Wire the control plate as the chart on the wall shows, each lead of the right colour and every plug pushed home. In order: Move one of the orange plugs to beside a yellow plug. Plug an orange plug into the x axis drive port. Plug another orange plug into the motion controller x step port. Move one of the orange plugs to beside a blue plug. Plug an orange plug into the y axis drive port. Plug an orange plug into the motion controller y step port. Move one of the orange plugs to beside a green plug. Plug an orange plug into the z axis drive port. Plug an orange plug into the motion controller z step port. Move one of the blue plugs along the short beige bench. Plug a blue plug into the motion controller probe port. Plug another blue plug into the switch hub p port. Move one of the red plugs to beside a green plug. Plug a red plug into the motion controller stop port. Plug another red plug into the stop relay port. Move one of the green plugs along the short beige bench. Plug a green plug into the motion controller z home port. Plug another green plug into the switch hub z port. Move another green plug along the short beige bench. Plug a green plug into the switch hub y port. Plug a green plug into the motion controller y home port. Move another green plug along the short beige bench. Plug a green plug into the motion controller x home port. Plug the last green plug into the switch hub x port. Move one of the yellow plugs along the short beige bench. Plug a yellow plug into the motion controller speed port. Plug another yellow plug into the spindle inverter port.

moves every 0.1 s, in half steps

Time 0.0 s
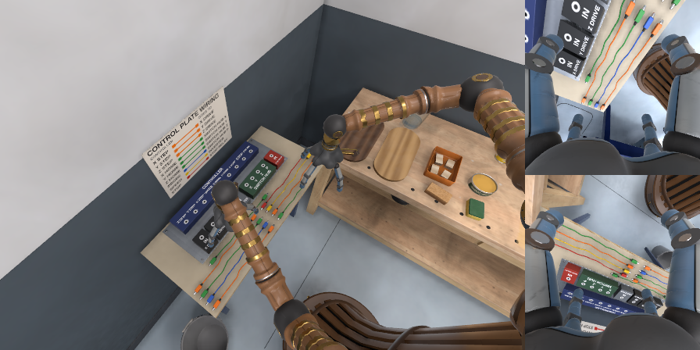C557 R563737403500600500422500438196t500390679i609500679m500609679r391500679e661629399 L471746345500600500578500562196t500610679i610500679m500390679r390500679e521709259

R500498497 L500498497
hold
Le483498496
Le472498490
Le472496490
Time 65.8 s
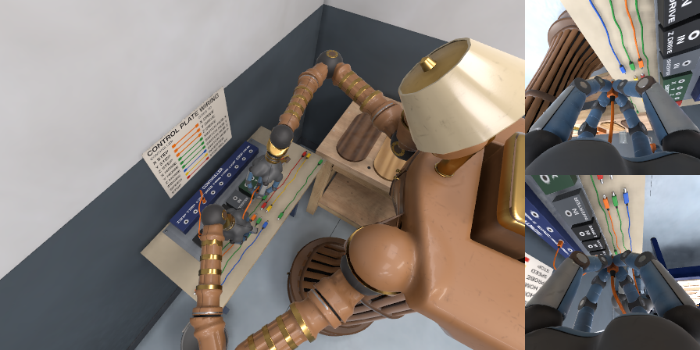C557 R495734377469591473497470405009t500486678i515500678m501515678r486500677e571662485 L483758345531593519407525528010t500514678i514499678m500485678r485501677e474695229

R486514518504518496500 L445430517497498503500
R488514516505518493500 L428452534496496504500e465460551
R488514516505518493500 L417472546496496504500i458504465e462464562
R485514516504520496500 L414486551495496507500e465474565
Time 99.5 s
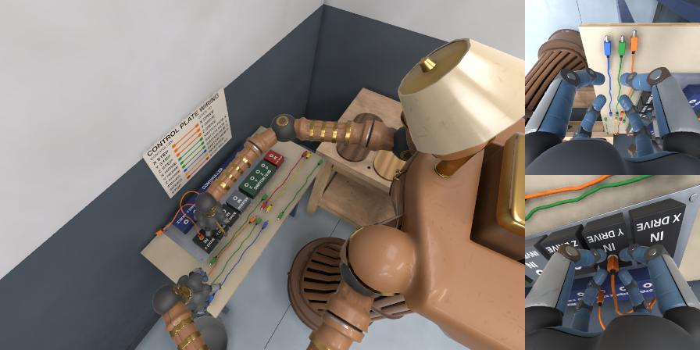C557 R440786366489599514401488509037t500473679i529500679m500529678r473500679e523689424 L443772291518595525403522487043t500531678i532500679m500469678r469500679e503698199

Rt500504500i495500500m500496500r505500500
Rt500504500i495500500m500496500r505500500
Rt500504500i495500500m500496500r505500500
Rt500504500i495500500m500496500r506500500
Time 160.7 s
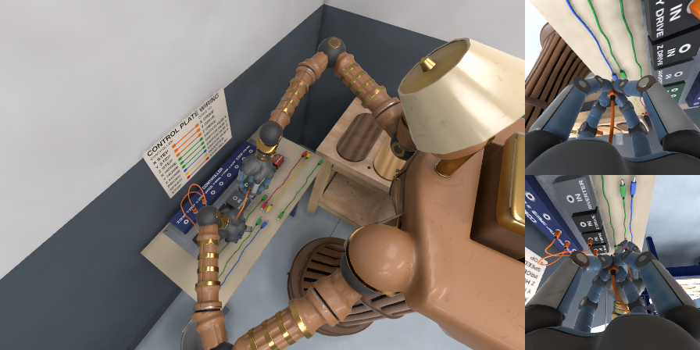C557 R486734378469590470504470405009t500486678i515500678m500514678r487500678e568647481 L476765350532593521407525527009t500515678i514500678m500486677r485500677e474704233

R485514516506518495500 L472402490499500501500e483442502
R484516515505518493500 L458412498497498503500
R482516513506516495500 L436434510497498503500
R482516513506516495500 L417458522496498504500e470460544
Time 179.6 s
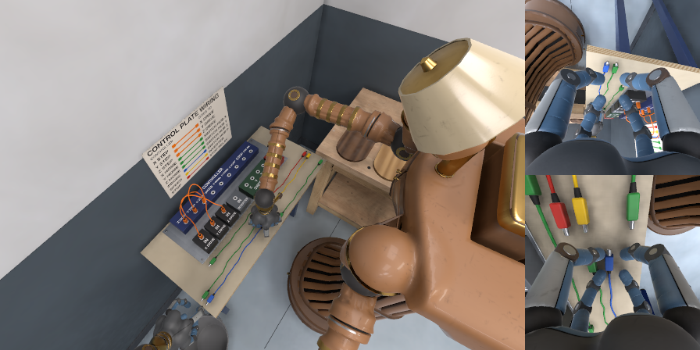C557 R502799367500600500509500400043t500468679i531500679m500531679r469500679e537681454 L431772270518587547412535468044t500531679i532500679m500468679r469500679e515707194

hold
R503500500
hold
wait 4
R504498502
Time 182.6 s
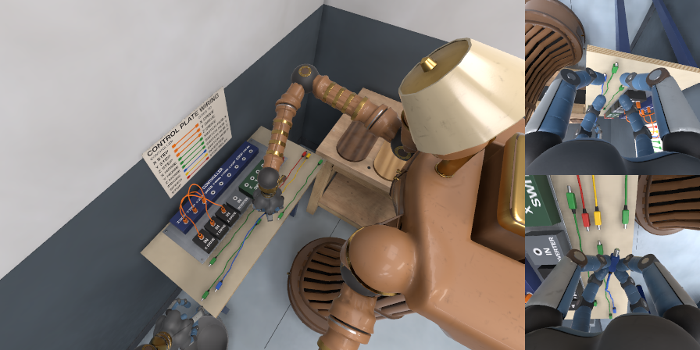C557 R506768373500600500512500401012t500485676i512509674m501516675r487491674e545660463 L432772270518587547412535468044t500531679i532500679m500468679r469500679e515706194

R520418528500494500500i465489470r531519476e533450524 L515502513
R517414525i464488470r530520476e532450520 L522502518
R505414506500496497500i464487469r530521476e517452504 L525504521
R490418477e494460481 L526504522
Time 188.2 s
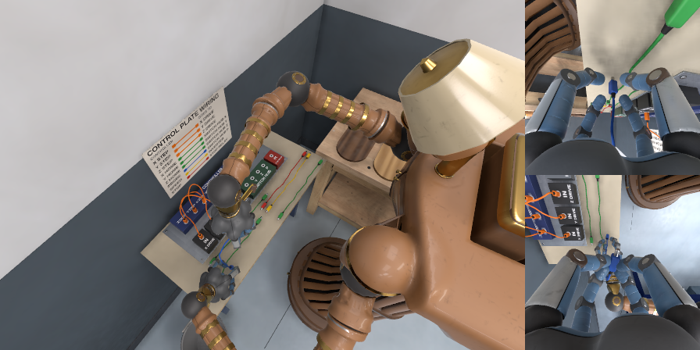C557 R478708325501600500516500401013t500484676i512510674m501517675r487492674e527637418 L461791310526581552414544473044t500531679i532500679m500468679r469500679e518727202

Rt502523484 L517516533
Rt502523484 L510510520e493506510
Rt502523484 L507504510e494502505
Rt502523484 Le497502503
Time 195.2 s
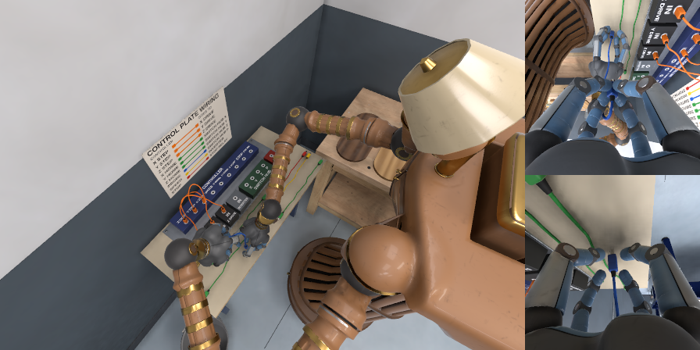C557 R480795340459589478490472404043t500469679i531500678m500531679r469500679e541706452 L468728325529586541407535492009t500514678i514500678m500486678r486500678e493691205

R507498496508530500500
R506498497506520500500
R504498499503510500500
hold
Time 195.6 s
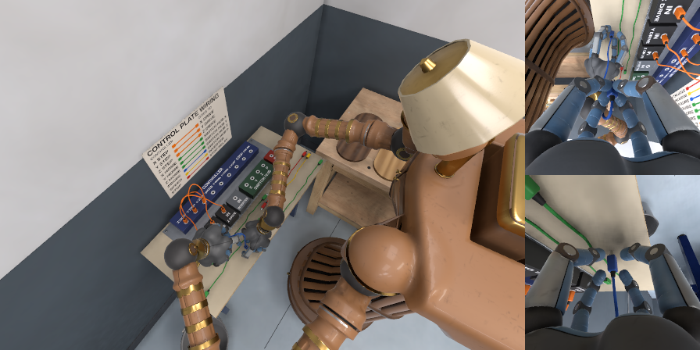C557 R480795340457589487478475406043t500469679i531500678m500531679r469500679e539709447 L468728325529586541407535492009t500514678i514500678m500486678r486500678e493691205

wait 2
Rt500502500i498500500m500498500r502500500
Rt500505500i496500500m500496500r504500500
Rm500496500
Rt500505500i496500500m500495500r504500500
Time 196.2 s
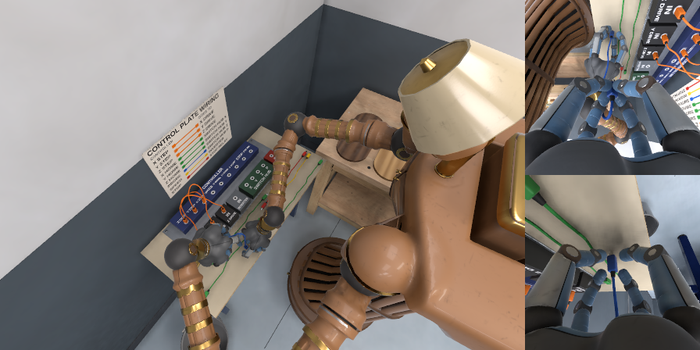C557 R480795340457589487478475406036t500473679i528500678m500528679r471500679e539709447 L468728324529586541407535492009t500514678i514500678m500486678r486500678e493691205

Rt500505500i496500500m500495500r504500500
Ri496500500m500495500r504500500
Rt500505500i496500500m500495500r505500500
Rt500505500i496500500m500495500r505500500
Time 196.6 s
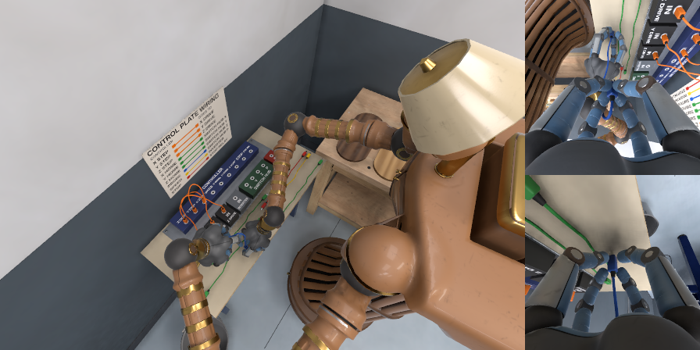C557 R480795340457589487478475406026t500478679i525500679m500523679r475500679e539709447 L468728325529586541407535492009t500514678i514500678m500486678r486500678e493691205

Rt500505500i496500500m500495500r505500500
Rt500505500i495500500m500495500r505500500
Rt500505500i495500500m500494500r505500500
Rt500500499i495500500m500499500r505500500
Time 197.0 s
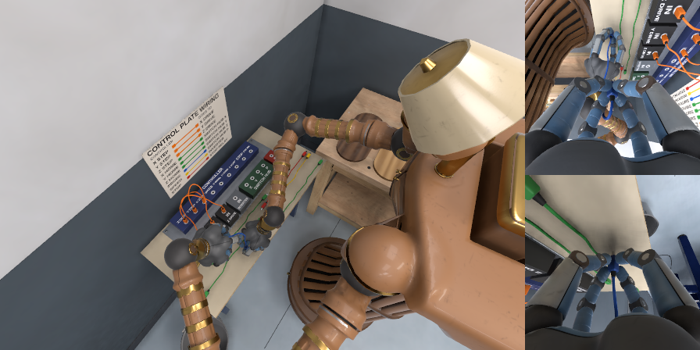C557 R480795340457589487478475406016t500484679i519500679m500519680r482500679e539709447 L468728325529586541407535492009t500514678i514500678m500486678r486500678e493691205

Rt500499499i495500500m500500499r505500500
Ri500499500r506500500
Rt500513494i483500490m500480490r517500490
Rt500524486i468500477m500464477r532500476
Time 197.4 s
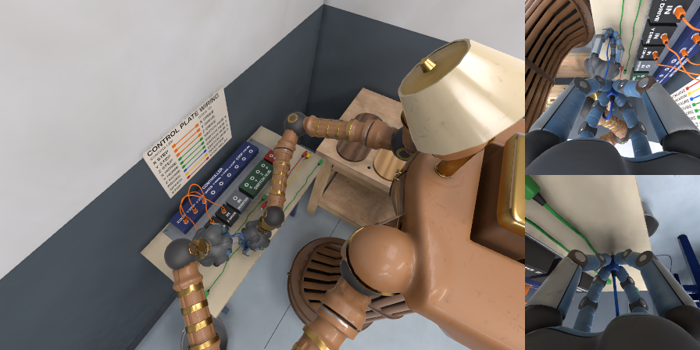C557 R480795340457589487478475406014t500484678i517500679m500517679r486500680e539709447 L468728325529586541407535492009t500514678i514500678m500486678r486500678e493691205

Rt500524485i466500475m500464476r533500474
Rt500522486i468500477m499468477r530500477
Rm499468478r529500478
R504494504i469501478 L504500507
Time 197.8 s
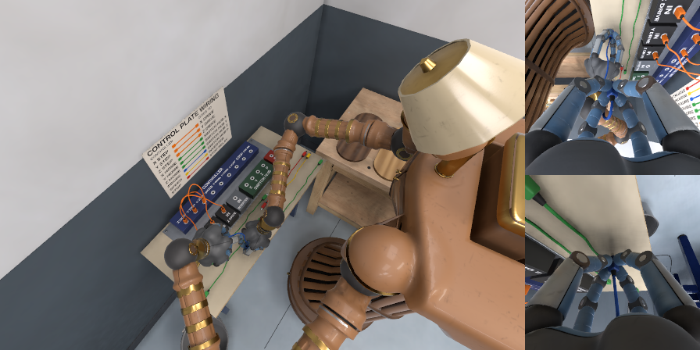C557 R480795340457589487478475406010t500486678i516499678m501515678r487500678e539709447 L468728325529586541407535492009t500514678i514500678m500486678r486500678e493691205

R509482510 L503504524499502501500e479494519
R516462521 L502510547497504503500e463492534
R525440534 L502516577496504504500e442490558
R532428547t500523485i467501476m499466476r530500477 L503522598494506505500e429492579
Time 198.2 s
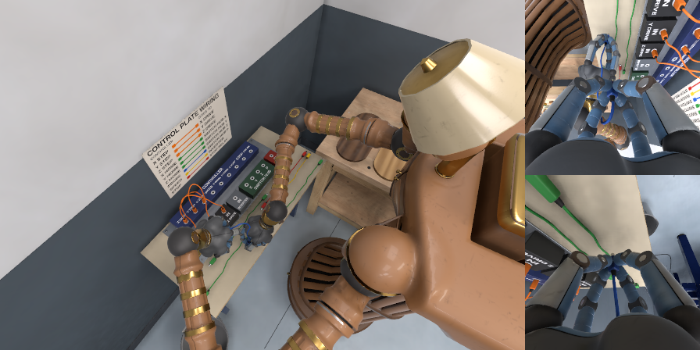C557 R483787344457589487478475406010t500486678i516499678m501515678r487500678e541704453 L468731335529588538406534494009t500514678i514500678m500486678r486500678e485689213

R536428557500502497500t500526482i463501472m499462472r534500473 L505524606494508505500e427492592
R540434567t500529480i460501468m499459468r537500469 L505524606494506505500e432494598
R543448574500504497500t500530478i458501465m499457465r539500467 L507524605494506505500e438496601
R545462581502506496500 L507524605495506507500e445496602
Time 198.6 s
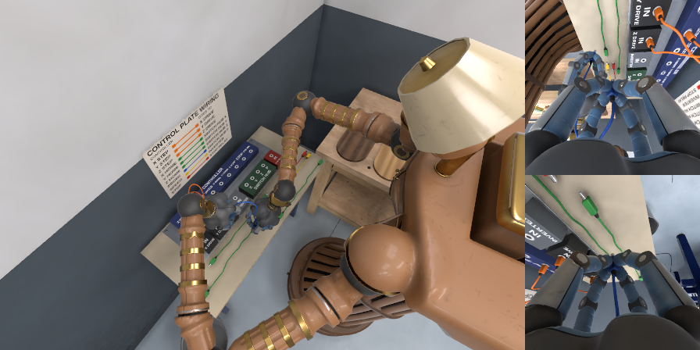C557 R490774356458590487477475406009t500486678i516500678m501515678r487500678e550695467 L468736355529590533405532497009t500514678i514500678m500486678r486500678e470687235

R543478588503506494500 L508524607495506507500e450496608
R543488594502508493500 L508524607495506507500e457498610
R544496595500508494500 L508524607497506506500e464500612
R543500594500508494500 L511522607497506506500e470494615
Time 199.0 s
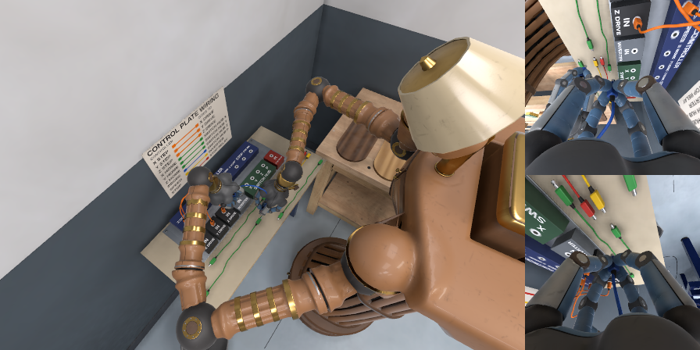C557 R500770376460591490471477407009t500487677i516500678m501515678r487500678e566690482 L469742378527592527404528501009t500514678i514500678m500486678r486500678e460686259

R543500594502508493500t500529479i460500467m498458466r537499469 L512522605495504507500
R544500595502508493500i460500468m498459467r537499470e588472552 L512520605495504507500
R543500594500508494500t500530478i459500466m498457465r538499468e593468548 L514520607497506506500
R540500594500508494500t500526481i463500471m498461470r534499473 L515522605497506506500
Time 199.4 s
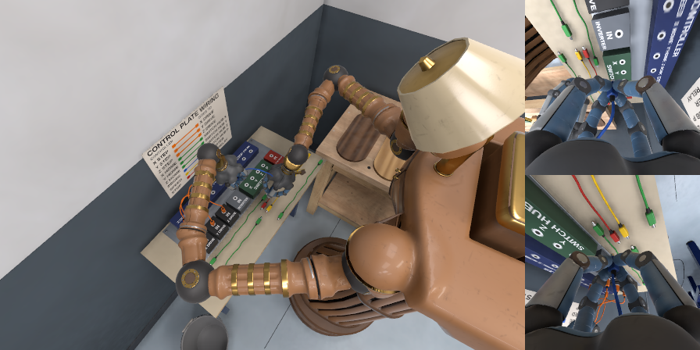C557 R510770400464593493463479409009t500487678i516500678m500515678r487500678e586684494 L472748405525594522403525505009t500514678i514500678m500486678r486500678e456685285

R541500592500508494500t500522486i469500479m498468478r527499481 L514522604497504508500e506500622
R543500594502508493500 L515520605498504507500e512494617
R540500594502508493500 L517520604498506507500
R538500592500508494500 L518520603497506506500
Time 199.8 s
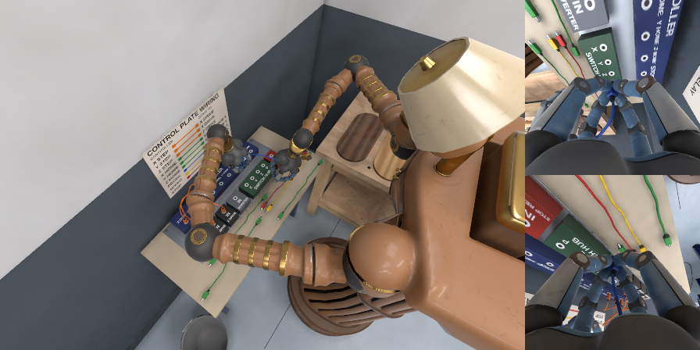C557 R519771421467594495457481412010t500486678i516500678m500515678r487500678e608678501 L475753429523596517403521509009t500514678i514500678m500486678r486499678e459684312

R538500592500508494500e589466514 L518518603497504506500e536504616
R540500594499508493500e583464508 L518520603498504507500e543500615
R540498591499508493500e579468503 L518520603498504507500e553500620
R540498591500510494500e574470500 L518522600498504507500e561506617
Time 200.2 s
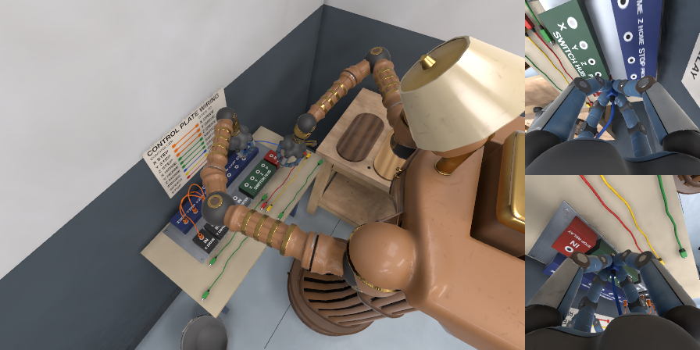C557 R528771443472596496451482415010t500486678i516500678m500515678r486500678e629670503 L479758452520597513403519512009t500514678i514500678m500486678r486499678e469685338

R537500591500510494500e568472497 L516528594500504506500e569510613
R538500592500508494500e563474494 L513538583500504506500e573516604
R537498591500508494500e558478493 L511552566500502506500e572524591
R537498591500510494500e549484491 L508560547500502506500
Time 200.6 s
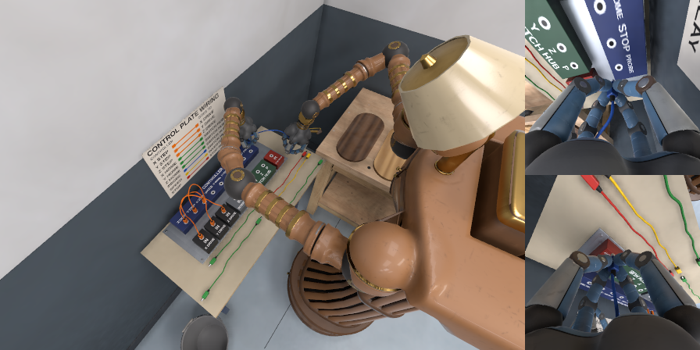C557 R536771461475597497445483418010t500486678i516500678m500515678r486500678e644664501 L482765470518598511403517515009t500514678i514500678m500486678r486499678e484687360

R535500585500508494500e541486492 L505564526
R531498572500506494500e529490493 L502556511
R522498550502506496500e519496497 L499538501
R512498527e510500499 L499522496
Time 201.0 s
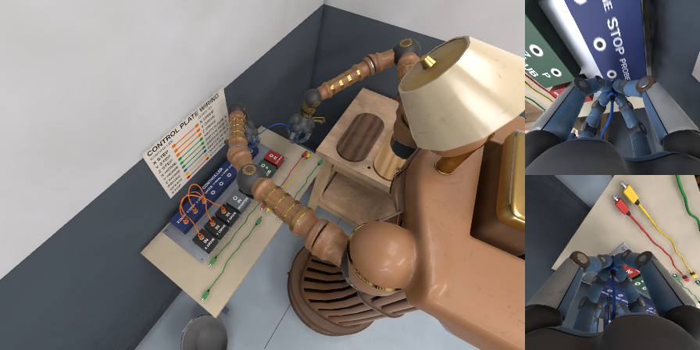C557 R544772481479598498440485422010t500486678i516500678m500515678r486500678e653661500 L483779476517598510402515516009t500514678i514500678m501486678r486499678e491693367

R505498509t500524484i469501478m498467476r527500481
Rt500523485i470500479m498467477 L502502496
hold
hold
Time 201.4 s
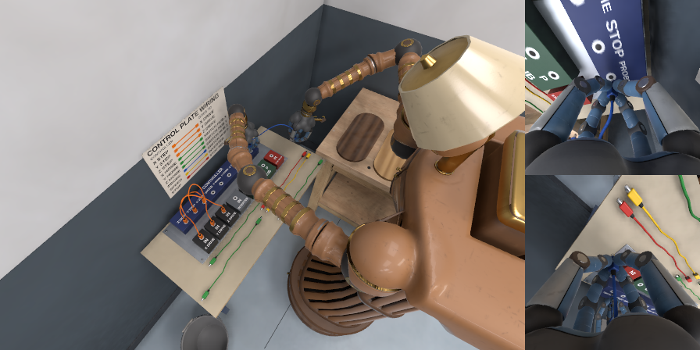C557 R544772482479598498439486422010t500486678i516500678m500515678r486500678e653661499 L483780476516598510402515516009t500514678i514500678m501486678r486499678e492694367

hold
hold
R500498494 L500496492
R499498493t500523484r526500482
hold
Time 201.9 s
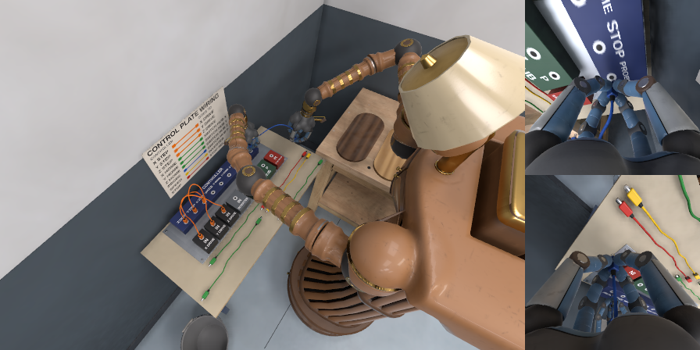C557 R544772482479598498439486422010t500486678i516500678m500515678r486500678e653661500 L483780475516598510402515516009t500514678i514500678m501486678r486499678e491694366

hold
L502498496
L503504494500500503500
L505510493498500504500
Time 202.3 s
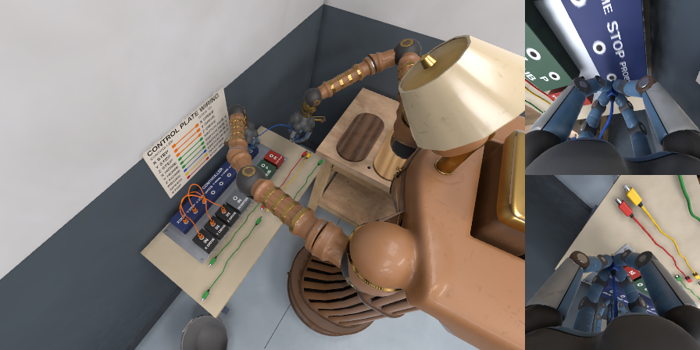C557 R544772482479598498439486422010t500486678i516500678m500515678r486500678e653661500 L482780475516598510402514516009t500514678i514500678m501486678r486499678e491694366

L503512494
L502512496
L502514496
L502516496
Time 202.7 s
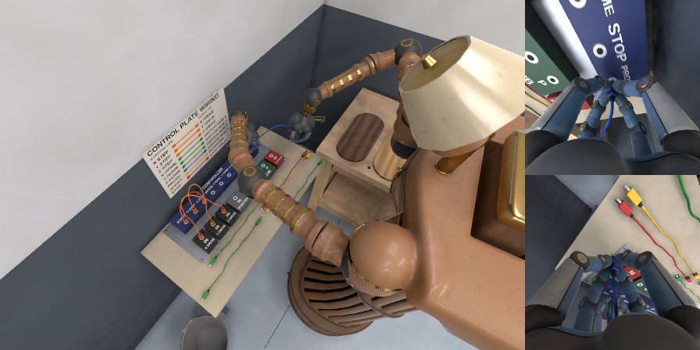C557 R544772482479598498439486422010t500486678i516500678m500515678r486500678e653661500 L483784475515598510402513515009t500514677i514500678m501486678r486499678e492696366

R500498497499500499500 L502522496
L502526496
Rt500524484m497467476r525500483 L502524496
L502520496
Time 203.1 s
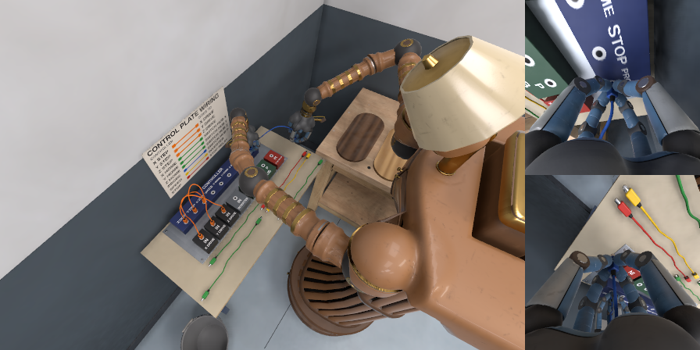C557 R544772481480598498439486422010t500486678i516500678m500515678r486500678e653661500 L483786475515598510402513516009t500514677i514499678m500486678r486499677e493697367

L502512496
L502504496
L502502496
hold
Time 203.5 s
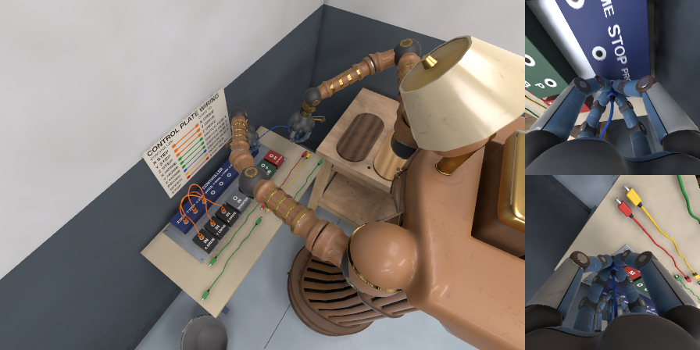C557 R544772482480598498439486422010t500486678i516500678m500515678r486500678e652661500 L483786475515598510402513515009t500514677i514499678m500486678r486499678e493697367

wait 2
Lt500478485i467500475m500534475r532501476
Lt500492495i488500493m500513493r512500493
Lt500501500i501500500m500499500r499500500
Lt500501500i501500500m500499500
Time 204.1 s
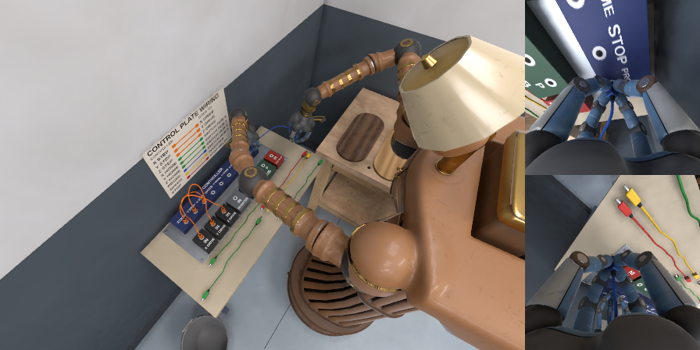C557 R544772481480598498439486422010t500486678i516500678m500515678r486500678e653661500 L483785475515598510402513515012t500516678i516500679m501485678r484499678e492697367

Lt500501500i501500500m500499500r499500500
Lt500502499i502500499m500499499r499500499
Lt500506500i507500500m500494500r495500500
Lt500514501i514500500m500486500r487501500
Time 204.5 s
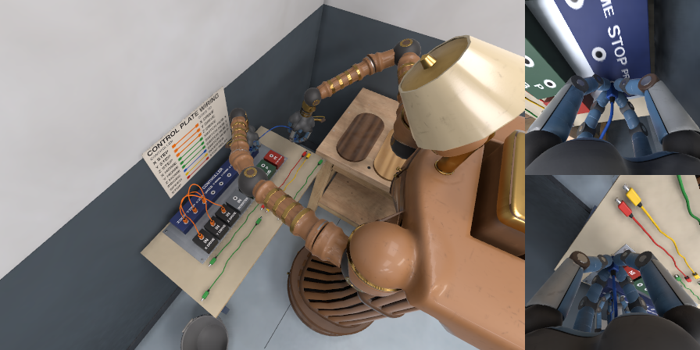C557 R544772482480598498439486422010t500486678i516500678m500515678r486500678e653661500 L483786475515598510402513515017t500519677i518499678m500482678r482499678e492697367

Li514501500m500485500r486501500
Lt500511502i510501501m500490501r490501501
Rt499524483m498466476r524500484 Lt500508501
Li501500501m500500501
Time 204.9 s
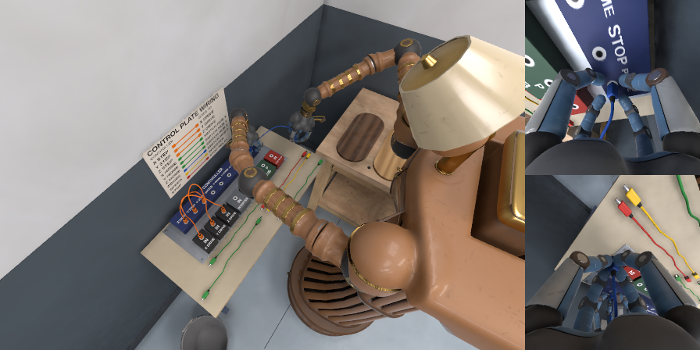C557 R544772481480598498439486422010t500486678i516500678m500515678r486500678e653661500 L483786475515598510402513516041t500529678i531500678m500469679r470500678e492697367

Lt500506502
Lt500503501i499500500m500503499r501500500
Lt500496498i492500496m500510495r509500496
Lt500490496i484500493m500516492r516500493
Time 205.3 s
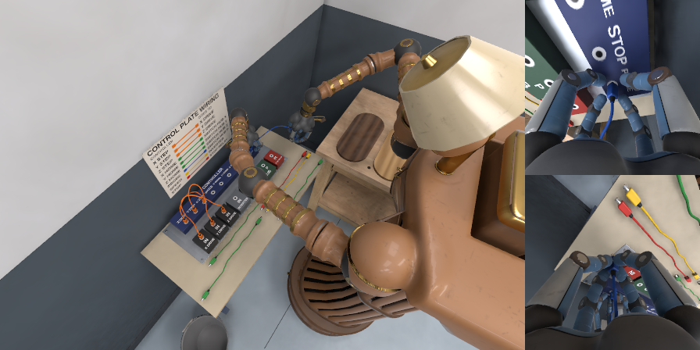C557 R544772482480598498439486422010t500486678i516500678m500515678r486500678e653661500 L483786475514598510402513515037t500530677i527500677m500474677r473500677e492697367

Lt500488495i483500491m500517491r518500491
L503494497t500491496i487500494
L502482496t500508504i513500506m499486506r486500506
L502464496i518500508m499481508r482499508
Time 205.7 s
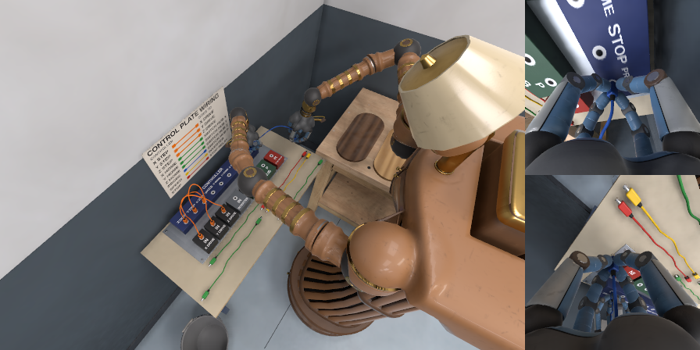C557 R544772482480598498439486422010t500486678i516500678m500515678r486500678e653661500 L483784475514598510402513515028t500525676i521500675m500478675r478500675e492697366

L499438493i519500508m499481508r481499508e493468504
L495420488t500503502i507500503m500493503r493500503e486456499
Rt499525483i471499480m497466475r524500485 L487414477i501500500m500501500r500500499
L482414465i497500499r503500499
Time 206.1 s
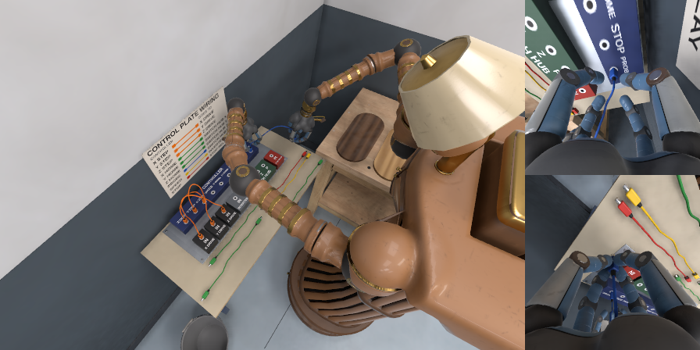C557 R544772482480598498439486422010t500486678i516500678m500515678r486500678e653661500 L481767472514599510402512515045t500531679i533500680m500467680r467500679e486688362

L471416453i498500499
R499498496501502501500 L465422448e465460462
R492498491501510501500 L466426439
R482500484500518500500 L469428434
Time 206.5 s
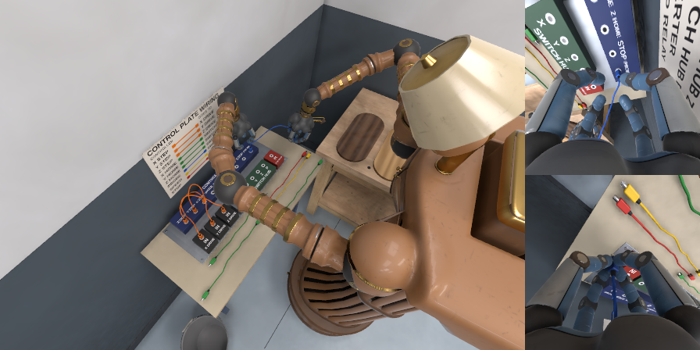C557 R543772481479598499435485425010t500486678i515500678m500515678r486500678e652661500 L474750460514599510402512515044t500531679i532500679m500468679r468500679e475679350

R466502472499532499500 L481440423499496499500
R454504461499546499500t499528480i467499476m498462470r528500481 L491450413499492499500e457476423
R447504457500550500500t499530477i464499472m498458466r532500477e423524511 L503466405500490497500e458482413
R447504457500552500500t499533474i460499468m498455462r536500473e415526508 L511474400500488497500e460492409
